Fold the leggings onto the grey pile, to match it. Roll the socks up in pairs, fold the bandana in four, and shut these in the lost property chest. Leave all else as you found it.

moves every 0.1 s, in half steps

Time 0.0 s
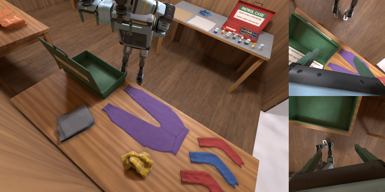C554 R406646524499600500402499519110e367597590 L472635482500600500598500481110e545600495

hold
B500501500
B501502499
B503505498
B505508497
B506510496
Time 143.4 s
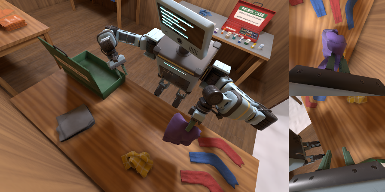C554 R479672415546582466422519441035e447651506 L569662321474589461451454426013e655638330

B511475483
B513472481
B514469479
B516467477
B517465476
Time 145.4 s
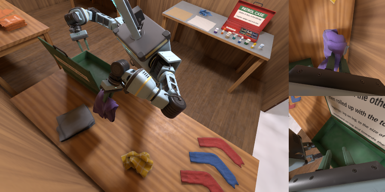C554 R403672473534582454408520467035e401651570 L461662357464589471432454444013e546638339

hold
hold
hold
hold
hold
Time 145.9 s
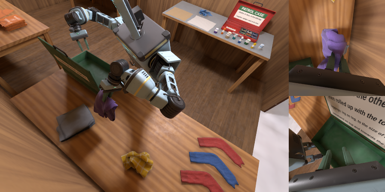C554 R403672474534582454408520467035e401651570 L461662357464589471432454444013e546638340

hold
hold
hold
hold
hold
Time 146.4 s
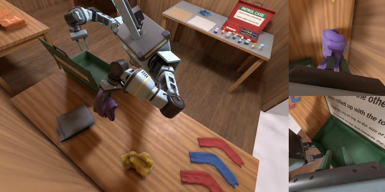C554 R403672474534582454408520467035e401651570 L461662357464589471431454444013e545638340

hold
hold
hold
hold
hold
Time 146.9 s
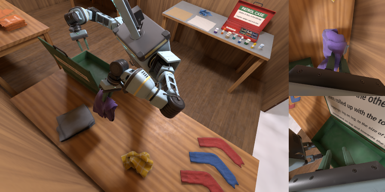C554 R403672474534582454408520467035e401651570 L461662357464589471431454444013e545638340

hold
hold
hold
hold
hold
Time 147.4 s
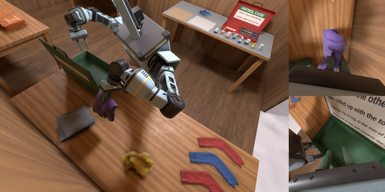C554 R403672474534582454408520467035e401651570 L461662357464589471431454444013e545638340

hold
hold
hold
hold
hold
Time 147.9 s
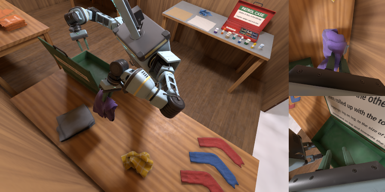C554 R403672474534582454408520467035e401651570 L461662357464589471431454444013e545638340

hold
hold
hold
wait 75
L463504484497500503500
L424506470496502504500
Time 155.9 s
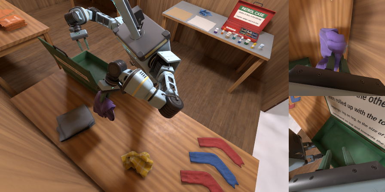C554 R403672474534582454408519467035e401651570 L456662355463588470432452444013e544638340

L407510465496502504500
L410510468495502506500
L417508469493500507500e446502507
L420508472493500507500e447498510
L420506474495502506500e448498512
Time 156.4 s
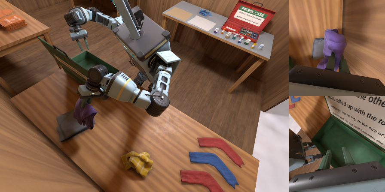C554 R403672474534582454408520467035e401651570 L433665346459585467434447447013e527638341

L423508477495502506500
L429506483495502506500
L436508487495502506500
L439506489496502507500
L440506491496500507500
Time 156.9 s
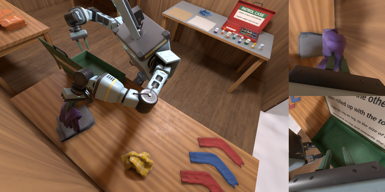C554 R403672474534582454408520467035e401651570 L415667342454582465435442450013e514640345

L443506493495500506500
L443508496495500506500
L446508496495500506500
L449506496497500506500
L450506497497500506500
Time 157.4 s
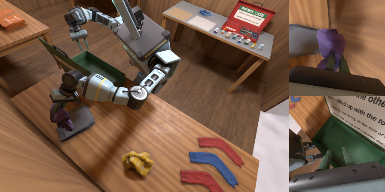C554 R403672474534582454408520467035e401651570 L400669340451579462438438451013e503641350

L452506499495500506500
L455508502495500506500
L459506503496500504500
L462506506496500504500
L466504510496500504500
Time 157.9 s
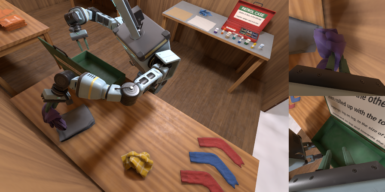C554 R403672474534582454408520467035e401651570 L389671341449575459441434454013e493643356

L479504508
hold
L501500499499500501500
hold
hold
